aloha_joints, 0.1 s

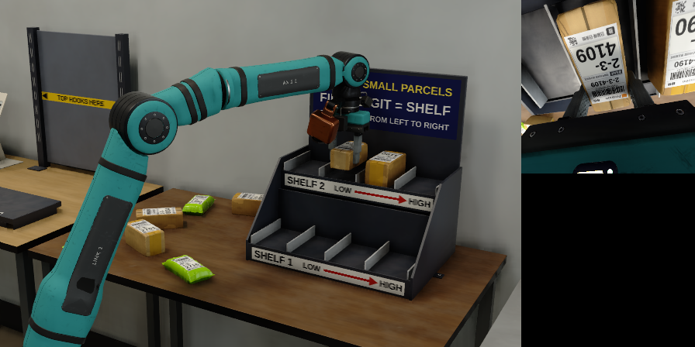R joints 18 20 67 0 93 153, 821 -247 246, 0 0 -100, 16 -99 0, 53. Camera -677 -1233 734, 73 62 -29, 65 -76 0
[0.314, 0.356, 1.164, 0.002, 1.617, 2.663, 0.48]

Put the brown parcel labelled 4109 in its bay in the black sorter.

[0.314, 0.350, 1.214, -0.001, 1.571, 2.668, 0.39]
